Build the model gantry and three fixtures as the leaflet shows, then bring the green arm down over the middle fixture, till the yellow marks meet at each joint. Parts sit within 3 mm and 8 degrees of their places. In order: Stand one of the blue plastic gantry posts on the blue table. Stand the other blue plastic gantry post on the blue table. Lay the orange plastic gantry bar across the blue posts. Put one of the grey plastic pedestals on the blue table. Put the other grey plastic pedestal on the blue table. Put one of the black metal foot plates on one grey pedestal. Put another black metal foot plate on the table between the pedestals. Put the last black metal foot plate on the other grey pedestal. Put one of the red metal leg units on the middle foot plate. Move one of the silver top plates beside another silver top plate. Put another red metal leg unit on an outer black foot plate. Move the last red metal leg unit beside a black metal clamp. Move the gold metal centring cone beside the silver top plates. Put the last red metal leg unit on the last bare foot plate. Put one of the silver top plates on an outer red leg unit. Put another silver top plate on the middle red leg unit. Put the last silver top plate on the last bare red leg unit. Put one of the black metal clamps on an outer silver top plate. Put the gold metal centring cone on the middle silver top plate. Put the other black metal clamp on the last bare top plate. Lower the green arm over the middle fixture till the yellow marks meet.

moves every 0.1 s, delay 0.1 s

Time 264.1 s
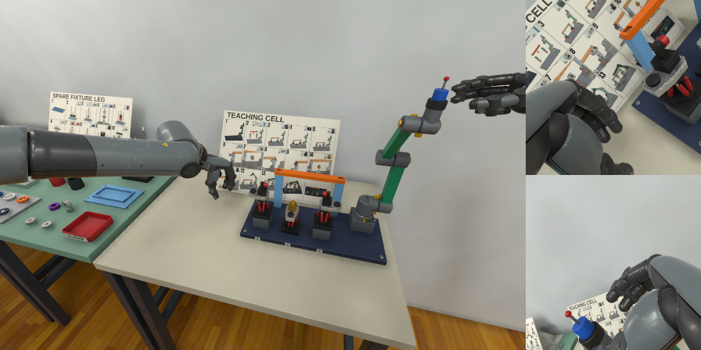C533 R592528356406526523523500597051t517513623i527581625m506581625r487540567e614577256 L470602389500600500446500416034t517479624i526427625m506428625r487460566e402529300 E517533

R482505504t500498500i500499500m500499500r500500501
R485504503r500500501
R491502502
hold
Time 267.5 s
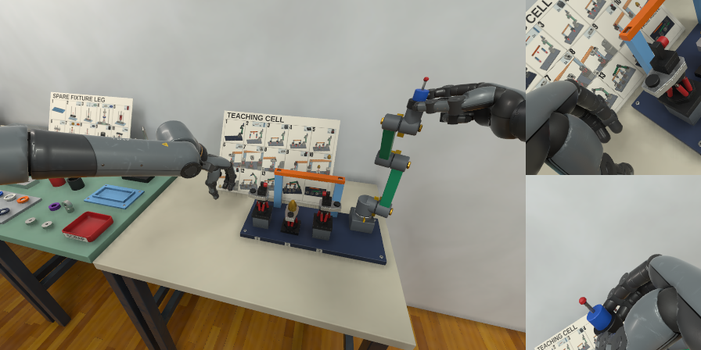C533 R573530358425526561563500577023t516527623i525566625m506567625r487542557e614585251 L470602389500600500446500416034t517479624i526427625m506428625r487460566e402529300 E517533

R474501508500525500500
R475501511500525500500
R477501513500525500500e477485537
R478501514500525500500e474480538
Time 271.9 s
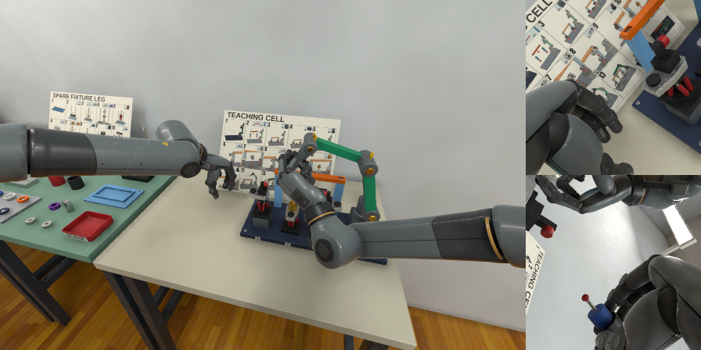C533 R523573377524476594409460513021t517528623i525565625m506566625r487542557e591541283 L470602389500600500446500416034t517479624i526427625m506428625r487460566e403528300 E517533

R497520500498500480500
R498521500497500479500e493489502
R498520500497500481500
R499515500497500485500
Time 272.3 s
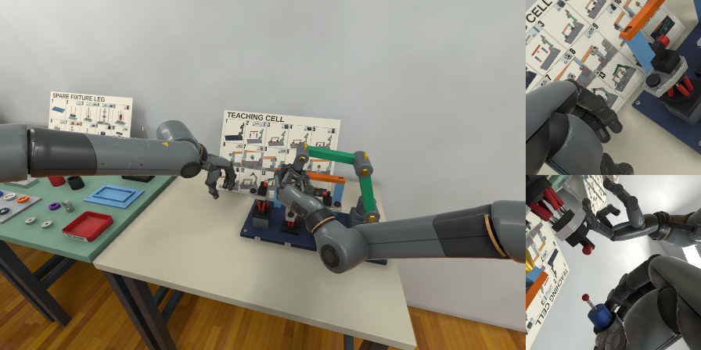C533 R522581377517474595402488514021t517528623i525565625m506566625r487542557e589538284 L470602389500600500446500416034t517479624i526427625m506428625r487460566e403528300 E517533

R500511500498500490500
R501505500499500494500
hold
Rt502534485i499482493
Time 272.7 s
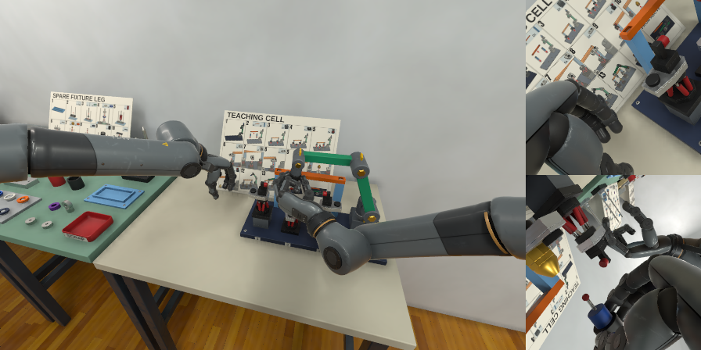C533 R521585377513474596401501514021t518528623i525565625m506566625r487542557e588536284 L470602389500600500446500416034t517479624i526427625m506428625r487460566e403528300 E517533

hold
R499500500
R499504500499500496500e503503499
R500509499499499492500e506505498
R501511499499499491500e505503498
R501509499499500493500e500500500
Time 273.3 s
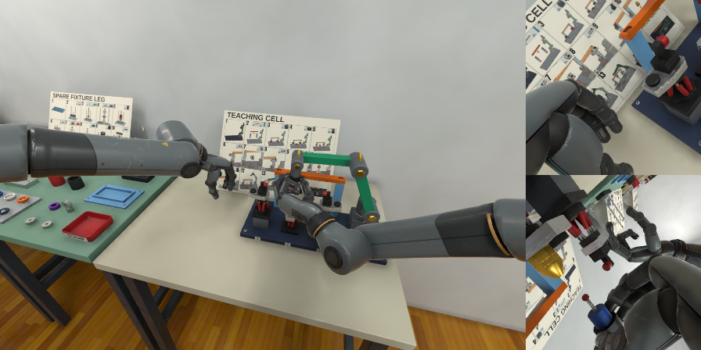C533 R521587377511474596401506513021t517528623i525565624m506566625r487542557e589537283 L470602389500600500446501416034t517479624i526427625m506428625r487460566e403528300 E517533

R500505499499500496500
hold
hold
R500500499500500499500 L500500500
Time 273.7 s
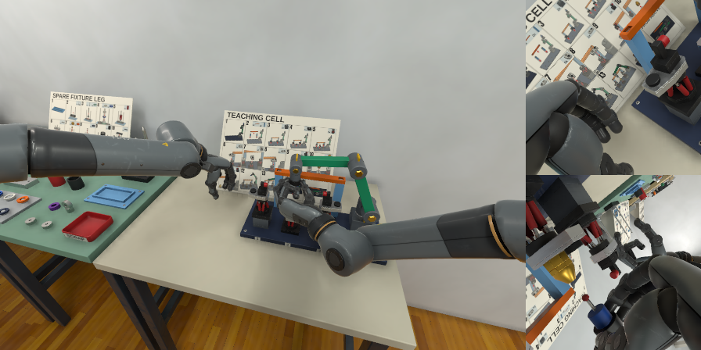C533 R522589377510474596402513513021t517528623i525565624m506566625r487542557e589537283 L470602389500600500446500416034t517479624i526427625m506428625r487460566e403528300 E517533

hold
Rt501526491i499486496m500485494
Rt500509498i500495499m500495498
Rt500499500i500501500m500501500
Rt500499500i500501500m500501500
Rt500499500i500502500m500502500
Rt500499500i500502500m500502500
Rt500496500i501506500m500505500r500499501
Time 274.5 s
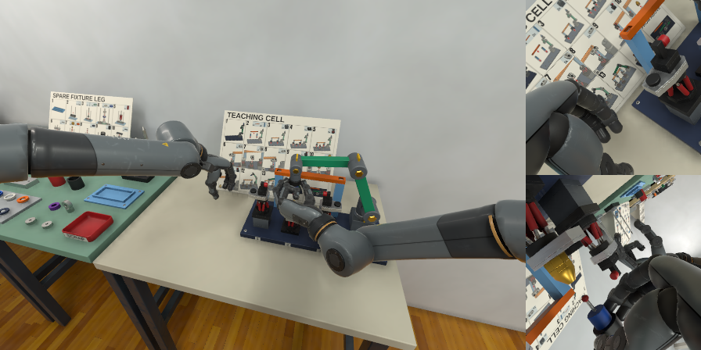C533 R522590376509474596402513513026t517524623i525567625m506568625r487542557e589537283 L470602389500600500446500416034t517479624i526427625m506428625r487460566e403528300 E517533

Rt500489500i501511500m500510500r500499505
Rt500489500i501511500m500510500r500498506
R500500500t500493500r500499506
Rr500500505
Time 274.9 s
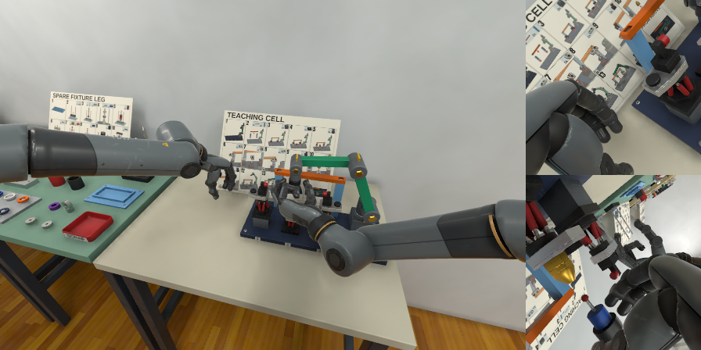C533 R522590376509474596402513513045t517516623i526577625m506577625r487541561e589537283 L470602389500600500446500416034t517479624i526427625m506428625r487460566e403528300 E517533

hold
Rr500500502
hold
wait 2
R499503490t500497500i500503500m500503500
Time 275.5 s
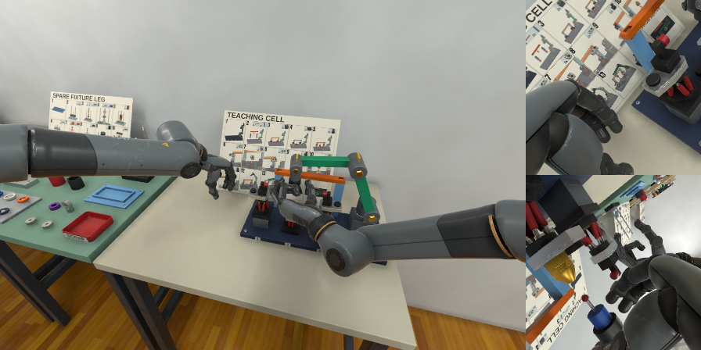C533 R522590376509474596402513513050t517513623i527580625m506580625r487540566e589537283 L470602389500600500446500416034t517479624i526427625m506428625r487460566e403528300 E517533

R498505478
R500504466
R504501460
R510493460e526496481
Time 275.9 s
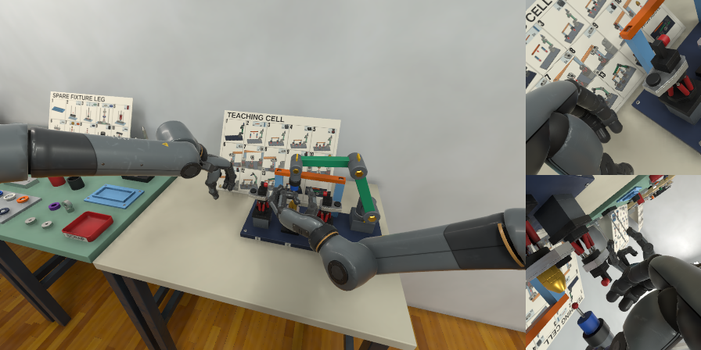C533 R521591368509474596402513513055t517511623i527582625m506583625r487540566e593537281 L470603389500600500446500416034t517479624i526427625m506428625r487460566e403528300 E517533

R516484462
R519479464
R519479466e531492467
R516481470e527496468
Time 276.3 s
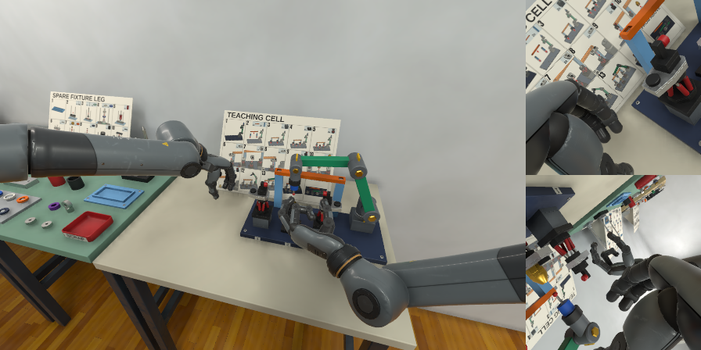C533 R527586351509475596402513513056t517510623i527583625m506583625r487540566e604533271 L470602389500600500446500416034t517479624i526427625m506428625r487460566e403528300 E517533

R514485476
R508491487
R502496496
hold
